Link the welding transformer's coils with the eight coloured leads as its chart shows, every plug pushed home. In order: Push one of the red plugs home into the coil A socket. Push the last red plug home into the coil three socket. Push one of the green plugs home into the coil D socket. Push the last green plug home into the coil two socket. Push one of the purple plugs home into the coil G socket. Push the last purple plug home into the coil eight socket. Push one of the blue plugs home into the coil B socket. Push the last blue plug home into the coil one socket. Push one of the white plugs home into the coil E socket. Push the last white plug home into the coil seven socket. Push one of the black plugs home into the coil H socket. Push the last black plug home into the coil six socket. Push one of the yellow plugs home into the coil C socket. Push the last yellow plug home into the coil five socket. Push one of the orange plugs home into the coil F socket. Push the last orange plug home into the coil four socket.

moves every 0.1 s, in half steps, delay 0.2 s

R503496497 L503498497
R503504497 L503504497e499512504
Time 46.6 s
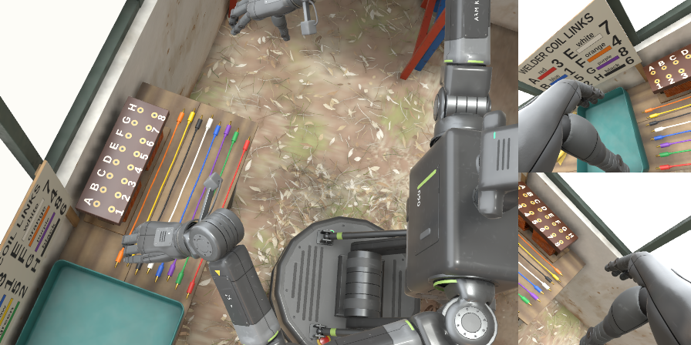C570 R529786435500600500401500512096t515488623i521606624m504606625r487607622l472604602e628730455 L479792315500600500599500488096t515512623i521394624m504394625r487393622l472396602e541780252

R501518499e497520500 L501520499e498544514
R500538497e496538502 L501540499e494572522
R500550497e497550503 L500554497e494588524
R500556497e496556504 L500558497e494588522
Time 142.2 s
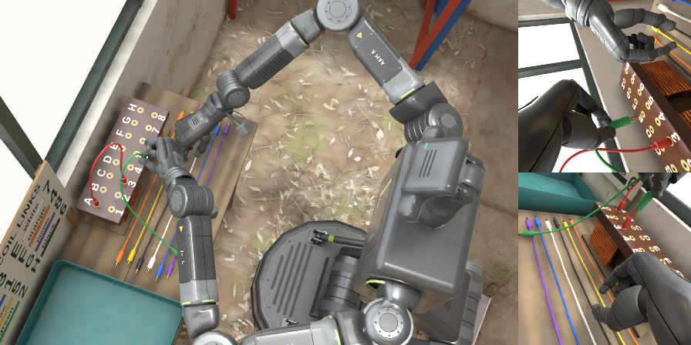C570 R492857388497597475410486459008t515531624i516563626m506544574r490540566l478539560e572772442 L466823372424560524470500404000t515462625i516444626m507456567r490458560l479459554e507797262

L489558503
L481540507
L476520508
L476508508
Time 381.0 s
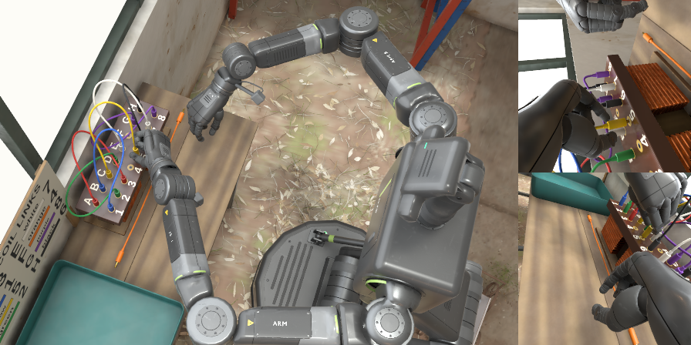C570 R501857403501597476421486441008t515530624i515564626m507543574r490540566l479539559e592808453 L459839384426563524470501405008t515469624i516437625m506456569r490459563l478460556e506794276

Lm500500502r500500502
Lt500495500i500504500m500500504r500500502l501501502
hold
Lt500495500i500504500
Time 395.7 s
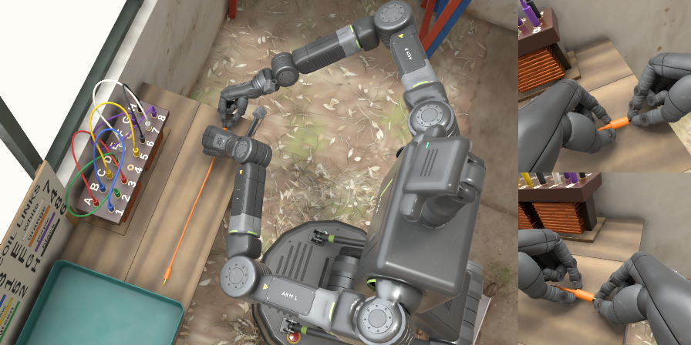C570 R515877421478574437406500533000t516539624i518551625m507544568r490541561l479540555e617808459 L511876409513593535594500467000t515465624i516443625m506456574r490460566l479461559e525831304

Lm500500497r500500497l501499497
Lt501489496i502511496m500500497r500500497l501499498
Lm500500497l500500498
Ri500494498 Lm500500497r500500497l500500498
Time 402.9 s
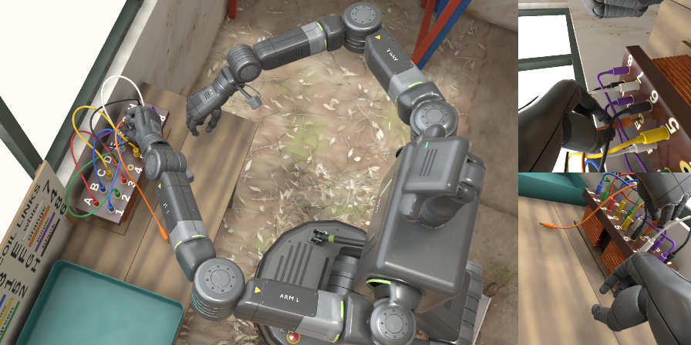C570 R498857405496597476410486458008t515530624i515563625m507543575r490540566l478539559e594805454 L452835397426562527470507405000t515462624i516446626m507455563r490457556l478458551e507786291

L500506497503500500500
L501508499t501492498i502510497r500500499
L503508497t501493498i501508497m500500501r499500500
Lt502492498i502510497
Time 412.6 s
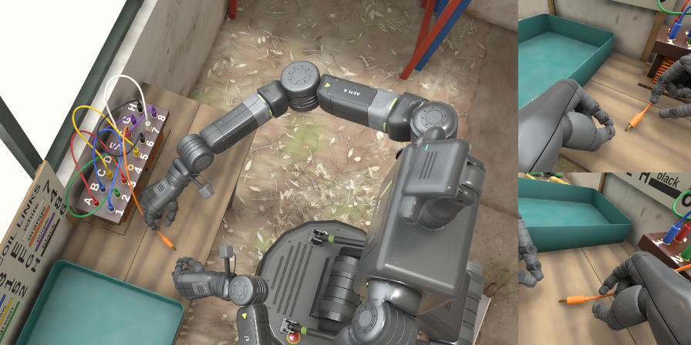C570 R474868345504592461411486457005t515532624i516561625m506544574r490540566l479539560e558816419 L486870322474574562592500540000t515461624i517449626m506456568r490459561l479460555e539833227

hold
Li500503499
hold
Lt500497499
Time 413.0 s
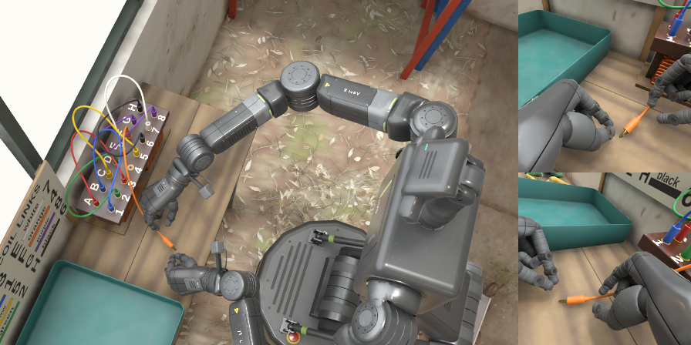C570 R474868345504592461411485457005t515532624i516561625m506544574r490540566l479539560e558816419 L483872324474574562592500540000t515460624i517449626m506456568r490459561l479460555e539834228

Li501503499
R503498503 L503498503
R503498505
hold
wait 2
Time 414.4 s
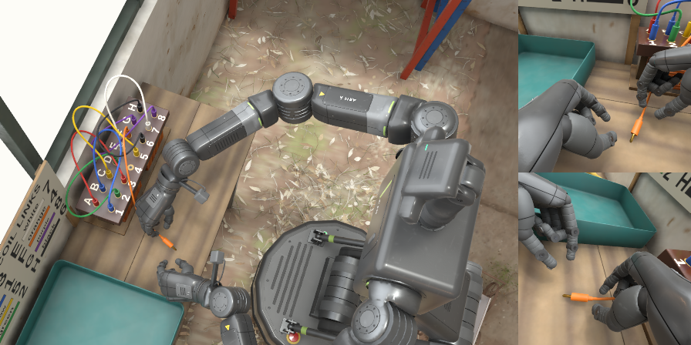C570 R474869341513597480426496433007t515530624i515562625m506544574r490540566l479539560e551813407 L481866319487579559599509510009t515470624i515436626m506456574r490459564l478460558e538821219

R501498496507490501500 L490468478486540509500
L490468478486540509500t500499500l501501500
L490468478486540509500
R503496500500500500500 L492470476486538509500l501501501
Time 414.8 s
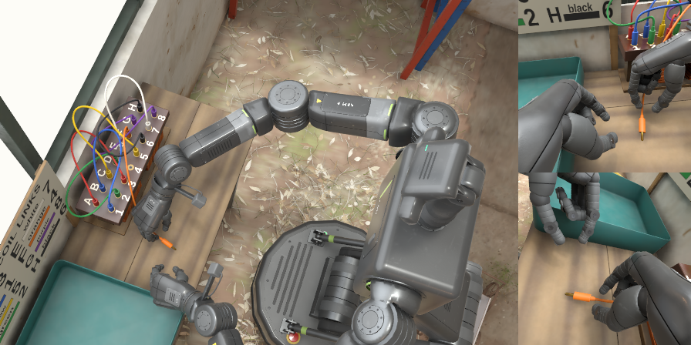C570 R473869340514598486432500427007t515530624i515562625m506544574r490540566l479539560e549812403 L479860314497584554597515483010t515471624i515436626m506456574r490459566l478460559e538810213

L490468478486538509500
L490466478486538509500
R503498503 L490468478486538509500
L492468479488540511500
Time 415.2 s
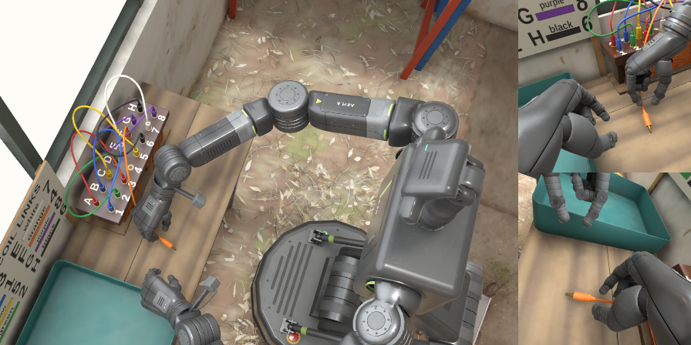C570 R473869340515598486432500427007t515530624i515562625m506544574r490540566l479539560e549812403 L477854309504589546589518457009t515470624i515436626m506456574r490459566l479461560e537801211

L493470481488540508500
L493468481488540508500
L493468481486540509500
L493466481488540511500
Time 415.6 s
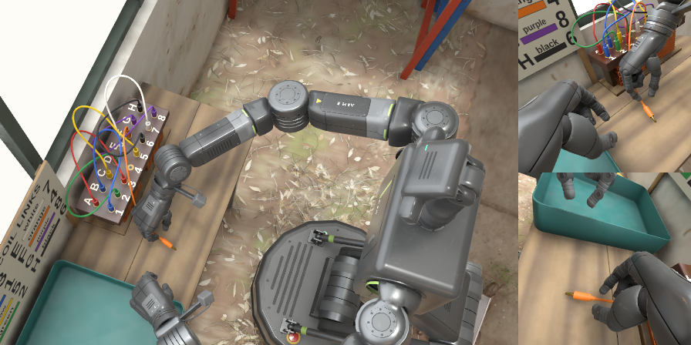C570 R473869340515598486432500427007t515530624i515562625m506544574r490540566l479539560e549812403 L475848304511593535571518432009t515470624i515436626m506456574r490459566l479461560e537797211

L495470482489538509500e485490511
L495472482488534508500e485490511
L496476486491528508500
L498482490493522505500
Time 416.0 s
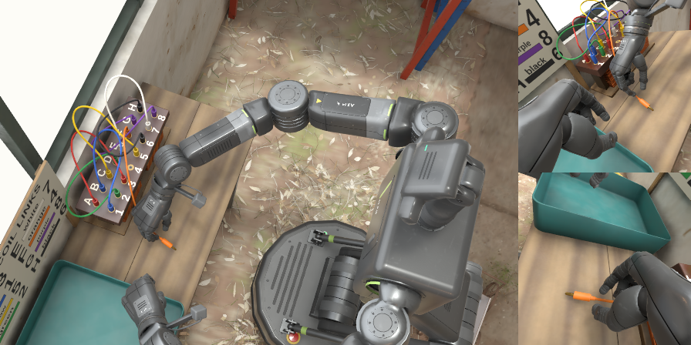C570 R474869340515598486432500427007t515530624i515562625m506544574r490540566l479539560e549812403 L474844300512596526553516417009t515470624i515436626m506456574r490459566l479461560e534796213

L500488494
L501492499499504501500
hold
hold
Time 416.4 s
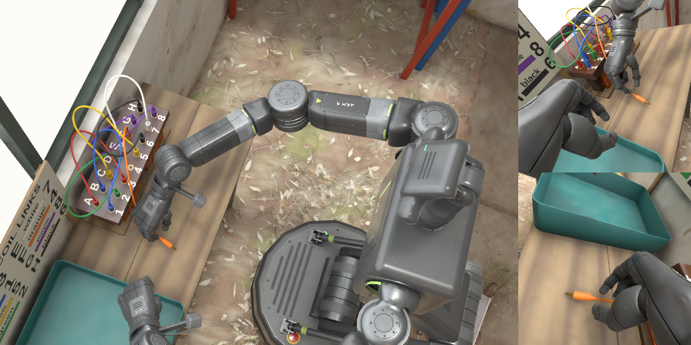C570 R473869340515598486432500427007t515530624i515562625m506544574r490540566l479539560e549812403 L473841298512597522544515412009t515470624i515436626m506456574r490459566l479461560e533796214

hold
R507502495503494505500
R512506489509488511500
R518510483512482516500e499494501
R519510482515480519500
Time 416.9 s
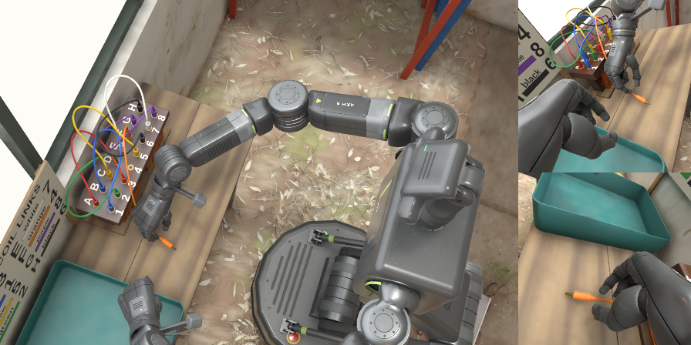C570 R474869340513598488433500425007t515530624i515562625m506544574r490540566l479539560e549812403 L473841298512597522545515412009t515470624i515436626m506456574r490459566l479461560e533796214

R519510482514482518500
R516510485512484516500
R509514492506490511500
R505518497503494505500
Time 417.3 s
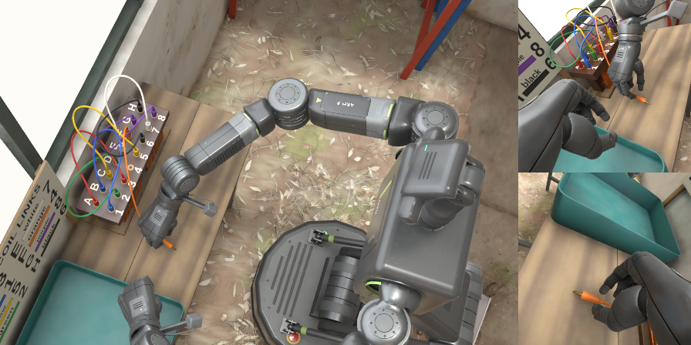C570 R477872336502600498443500418007t515530624i515562625m506544574r490540566l479539560e549811404 L473841298512597522545515412009t515470624i515436626m506456574r490459566l479461560e533795214

R501520501
R501514501
R501506501
hold
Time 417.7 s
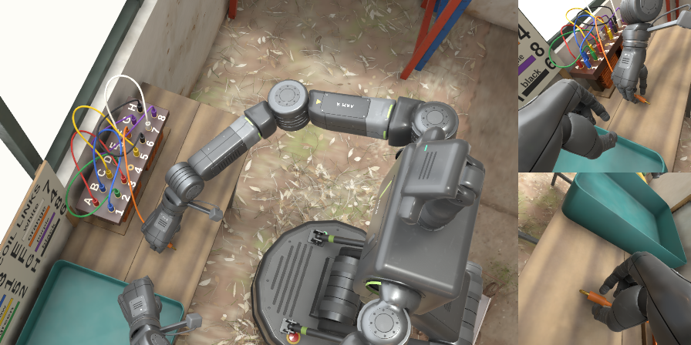C570 R477876336499600501446500416007t515530624i515562625m506544574r490540566l479539560e549813403 L473841298512597522545515412009t515470624i515436626m506456574r490459566l479461560e533795214

hold
hold
Rt500504500i500497500
hold
Rt500504500i500496500
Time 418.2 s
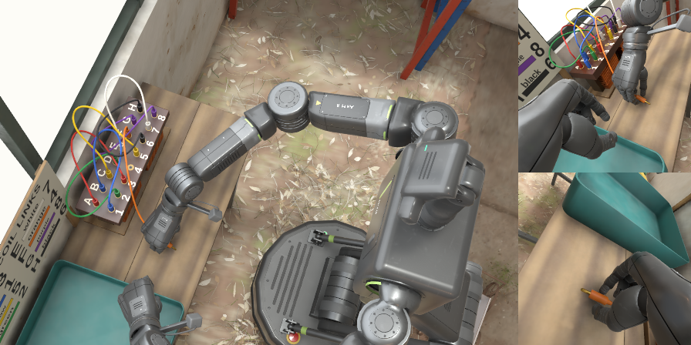C570 R477876336499600501446500416007t515531624i515562625m506544574r490540566l479539560e549813403 L473841298512597522545515412009t515470624i515436626m506456574r490459566l479461560e533795214

Rt500504500i501496500
Rt500501500i500499500
Rt500504498i500496498m500500499r500500499l500500499
Rt501509497i501492497m500500497r500500497l500500497
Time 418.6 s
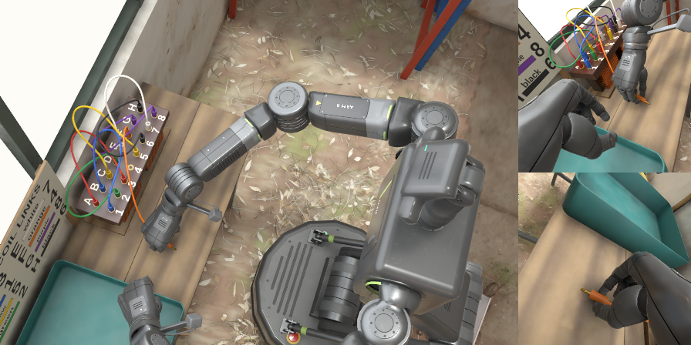C570 R477876336499600501446500416002t515534625i516559626m506544574r490540566l479539560e549813403 L473841298512597522545515412009t515470624i515436626m506456574r490459566l479461560e533795214

Rt501511497i502490497l501500497
Rt501510497m500500497r500500497
Rm500500497r500500497l501501498
Ri501490496m500500497l501501498
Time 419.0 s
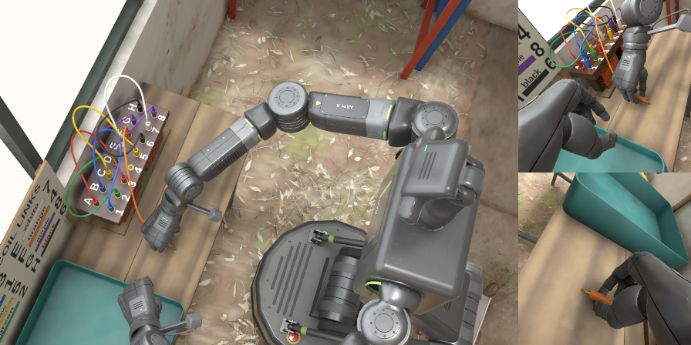C570 R477876336499600501446500416001t515535624i516559625m506544571r490540563l479539557e549813403 L473841298512597522545515412009t515470624i515436626m506456574r490459566l479461560e533795214

Rm500500497r500500497l500500498
Rm500500497r500500497l500500498
hold
R506488500502500504500t501510497m500500497r500501497l500501498
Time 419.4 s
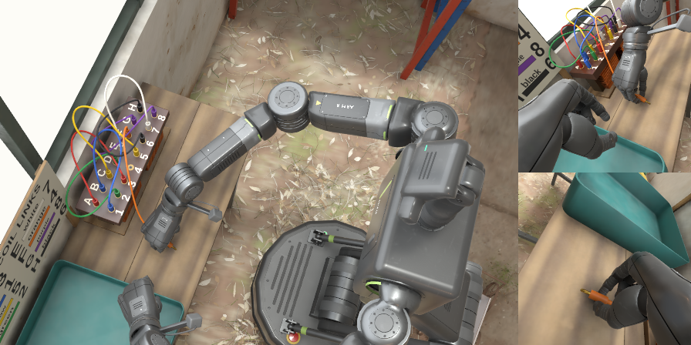C570 R477876336499600501446500416001t515535624i516558625m506544567r490540559l479540554e549813403 L473841298512597522545515412009t515470624i515436626m506456574r490459566l479461560e533795214

R513472498503500508500
R517452499508498515500m500500497l500501498
R516440506511496521500
R509432516513496528500i501491497m500501498r500501499l500501499e501444541
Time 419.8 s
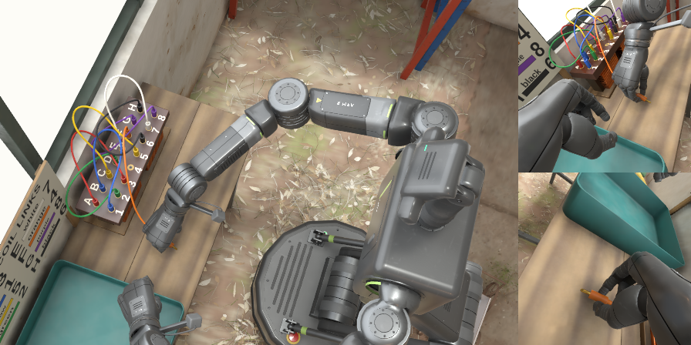C570 R478872336494600503446499416001t515535624i516558625m506544565r490541557l478541552e550810407 L473841298512597522545515412009t515470624i515436626m506456574r490459566l479461560e533795214

R499434531516496533500e505446542
R492436541517494534500
R490436544517494534500r499502499 L501498501
R491440546517494534500 L505508515499502499500
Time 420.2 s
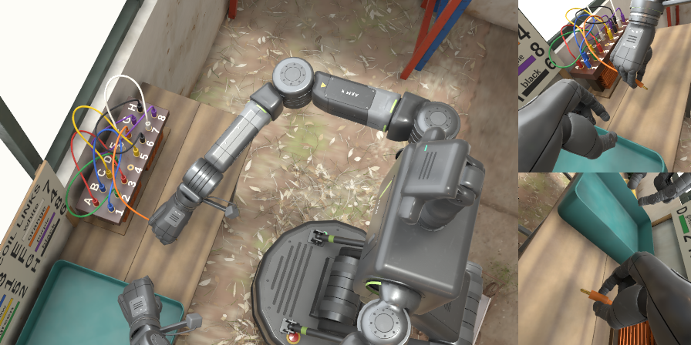C570 R477859341473595513450497414001t515535624i516558625m507545563r490542556l478542551e551800415 L473841298512597522545515412009t515470624i515436626m506456574r490459566l479461560e533795214

R491444543517496534500 L508522536497506500500
R491450543517496534500 L512538559499510501500
R490454542519496536500 L514550574500514500500
R491460543519494536500 L517556585500516500500
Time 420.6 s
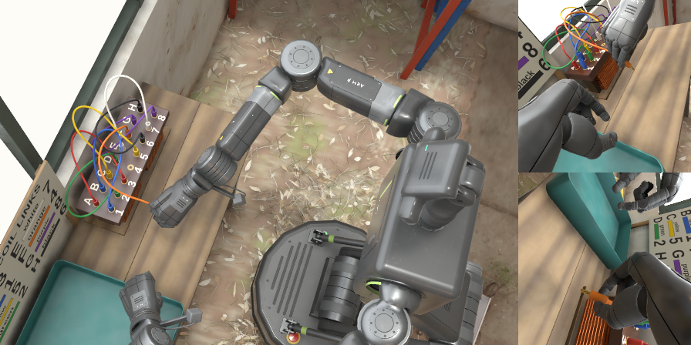C570 R474848350451584522453496412001t515535624i516558625m507545563r490543556l478542551e554796423 L474845304513597521542514410009t515470624i515436626m506456574r490459566l479461560e530797217

R491466540517494534500 L516558587500516500500
R491470540517494534500 L517556585499514501500
R491474540519496536500 L516552581501512501500e466528559
R492476539519496536500 L514544569501512501500
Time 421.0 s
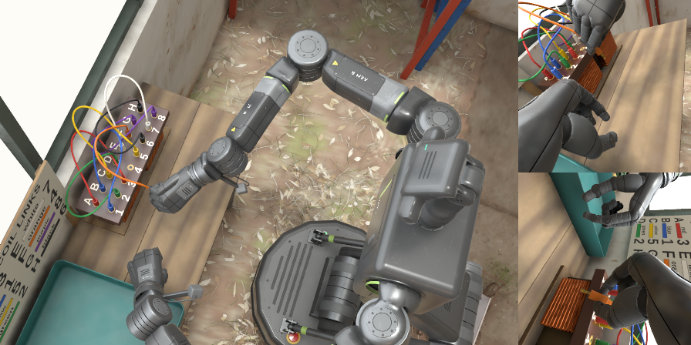C570 R471841358432567529458497409001t515535624i516558625m507545563r490543556l478542551e559797429 L477857321516597519532513406009t515470624i515436626m506456574r490459566l479461560e522805228

R491480537517496534500 L510534555500510500500
R489480539517494534500e524526521 L509522535499506501500
R488482540519494536500e525530520 L507508517
R481486539516496533500e521530513
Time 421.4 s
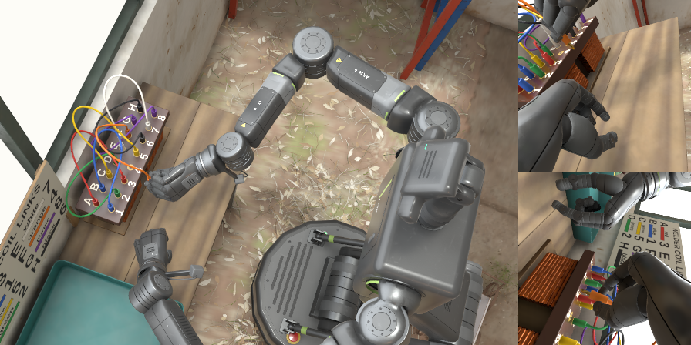C570 R468836366417545534461498408001t515535624i516558625m507545563r490543556l478542551e563802434 L479865332517597518525514404009t515470624i515436626m506456574r490459566l479461560e518809237

R465496539513498528500
R455504532508498518500
R455514524
R465520515
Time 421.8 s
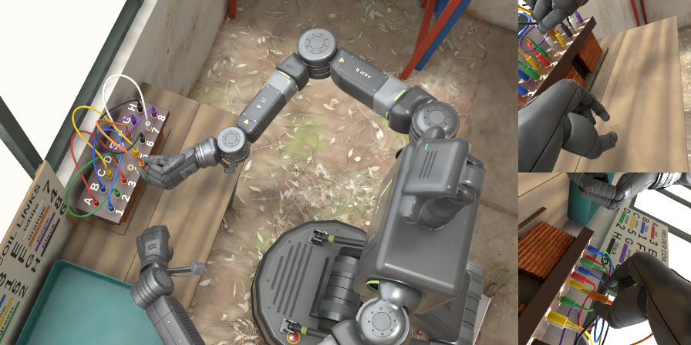C570 R461834373410526535463500407001t515535624i516558625m507545563r490543556l478542551e566807435 L479865332516597518525514404009t515470624i515436626m506456574r490459566l479461560e518809237

R482522508
R496518504
R501508501
hold
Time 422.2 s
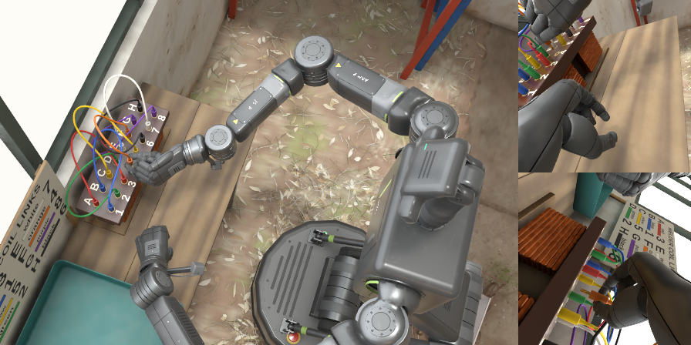C570 R456839375410525535464500407001t515535624i516558625m507545563r490543556l478542551e565811432 L479865332516597518525514404009t515470624i515436626m506456574r490459566l479461560e518809237

L501498501
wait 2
R501500501497500497500
R500502503494500495500
R500506503494500495500
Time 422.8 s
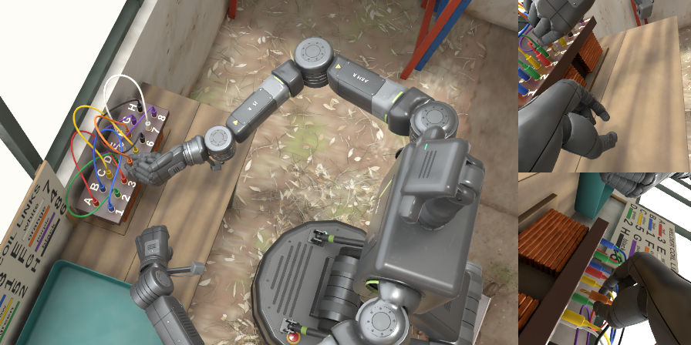C570 R456839375410526535464499407001t515535624i516558625m507545563r490543556l478542551e565811432 L479865332516597518525514404009t515470624i515436626m506456574r490459566l479461560e518809237

R501508501
R503508500
R501506501
hold
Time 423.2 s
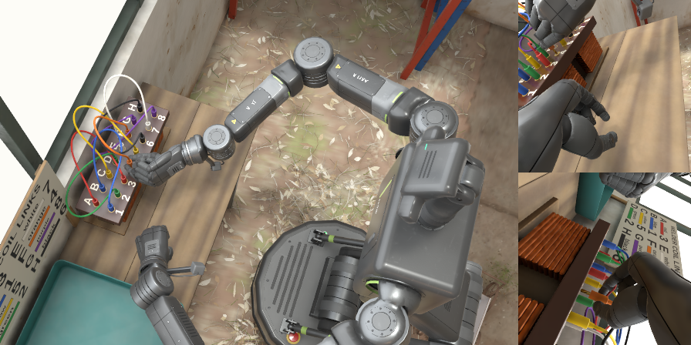C570 R456841375411529534464498407001t515535624i516558625m507545563r490543556l478542551e565811432 L479865332516597518525514404009t515470624i515436626m506456574r490459566l479461560e518809237

hold
hold
R503502503t503513496i502489496
R503506503t504517494i503485494
R504508504
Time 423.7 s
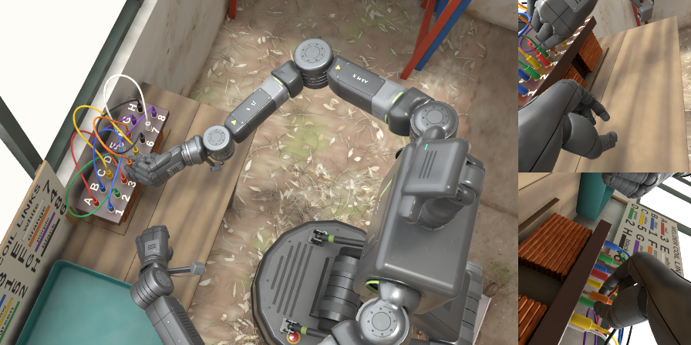C570 R456842375410528534464498407001t515535624i516558625m507545563r490543556l478542551e565812432 L479865332516597518525514404009t515470624i515436626m506456574r490459566l479461560e518809237

R503508503
R503508503i502484494
hold
R501504501
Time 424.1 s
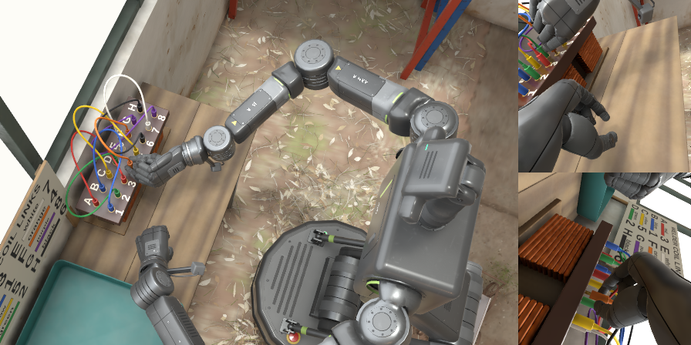C570 R456843375410528534464498407000t515536624i516558625m507545563r490543556l478542551e566813432 L479865332516597518525514404009t515470624i515436626m506456574r490459566l479461560e518809237

hold
hold
R503502503t503513496i502487496
Rt501505499i501495499
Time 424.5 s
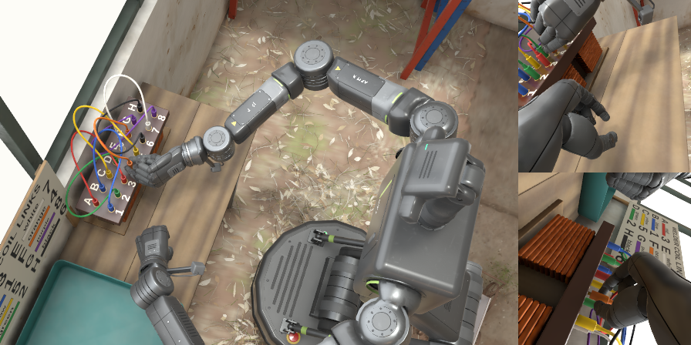C570 R456843375410528534464498407000t515536624i516558625m507545563r490543556l478542551e566813432 L479865332516597518525514404009t515470624i515436626m506456574r490459566l479461560e518809237

Rt500499500i500501500
Rt500499500
Rt501498500i500501500
hold
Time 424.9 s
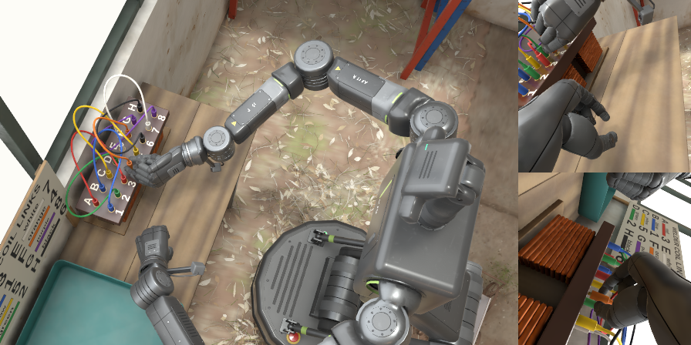C570 R456844375410528534464498407003t514535624i516560625m507545563r490543556l478542551e566813432 L479865332516597518525514404009t515470624i515436626m506456574r490459566l479461560e518809237

hold
R503492500498500493500i500500499
R500486500493500483500
R500478500491500474500i500499499
R500476500490498467500
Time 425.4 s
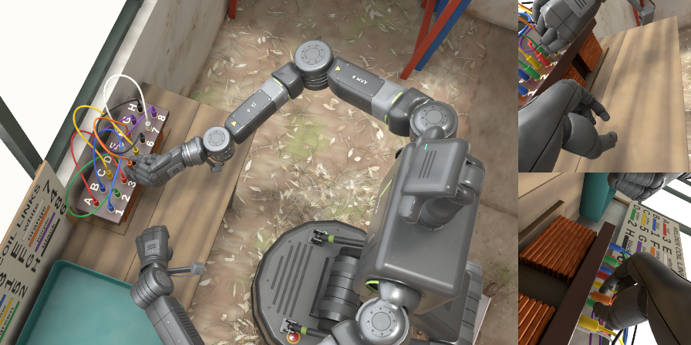C570 R456843375411531534464498407005t515534624i516561625m507545563r490543556l478542551e564809432 L479865332516597518525514404009t515470624i515436626m506456574r490459566l479461560e518809237

R500474500488498465500
R499476501488500465500
R500482500488500471500
R500482503493500478500
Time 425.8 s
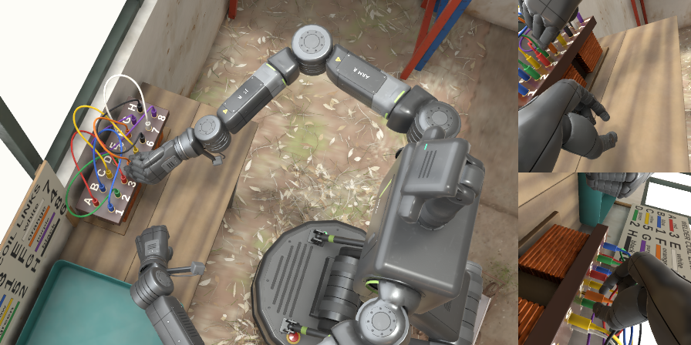C570 R456840375420552530464499407004t515533624i516561624m507545563r490543556l478542551e559789431 L479865332516597518525514404009t515470624i515436626m506456574r490459566l479461560e518809237

R501490501495500488500t500499500i500501501m500499503r500498502l500499502
Rm500499504r500499504l500499503
Rt500498500m500499508r501497505l501498505
R504498501i499501500r500499506l501499503
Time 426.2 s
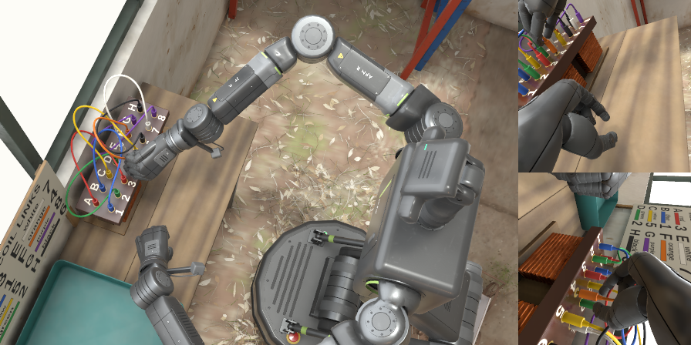C570 R456838375427563528464500407005t515533624i516561625m507544564r490542557l478541552e557777427 L479865332516597518525514404009t515470624i515436626m506456574r490459566l479461560e518809237

Rt500504500i500495500m500500507r500499507l501498505
Rt500504500
Ri501495500
Rt500503500i501494500
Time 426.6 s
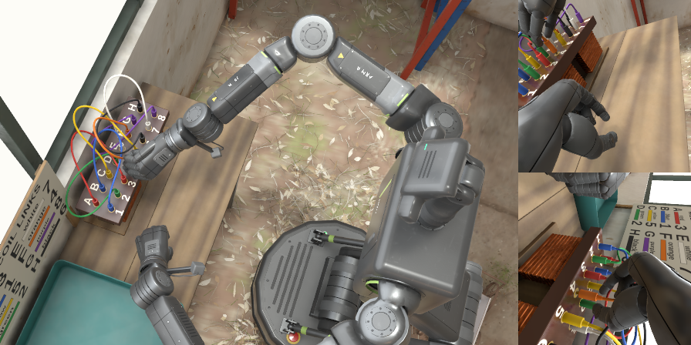C570 R456838375427563528464500407003t515533624i516560626m507543573r490540565l479539558e557777427 L479865332516597518525514404009t515470624i515436626m506456574r490459566l479461560e518809237

Rt500503501
Ri500499500
Rt501503499i501493498
Rt501513496i502484495m500500498r500500498l500501499
